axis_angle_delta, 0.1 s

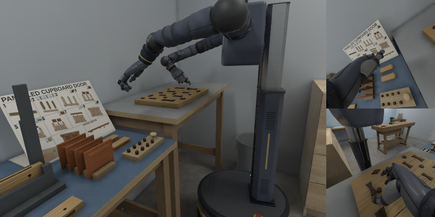R 359 -201 920, -56 -24 -79, -41 91 1, 47, tips 15 6 124, 15 91 125, 6 44 74, -10 41 66, -22 39 59. L 467 385 973, 0 0 -100, -100 0 0, 0, tips 64 -96 80, 23 -81 105, 5 -84 111, -13 -78 106, -32 -69 91. Base. Camera 92 1173 1133, 30 -91 -27, -95 -30 -5

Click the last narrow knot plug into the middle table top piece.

right position: 0.0 0.0 -0.3; gripper: 2.9; thumb: 0.0 1.5 0.0; index: 0.0 -1.2 0.0; middle: 0.0 0.0 0.0; ring: 0.0 0.0 0.0; little: 0.0 0.1 -0.1
left position: 0.0 0.0 0.0; thumb: -0.1 0.0 0.0; index: 0.0 0.0 0.0; middle: 0.0 0.0 0.0; ring: 0.0 0.0 0.0; little: 0.0 -0.1 0.1
base: 0.0 0.0 0.0
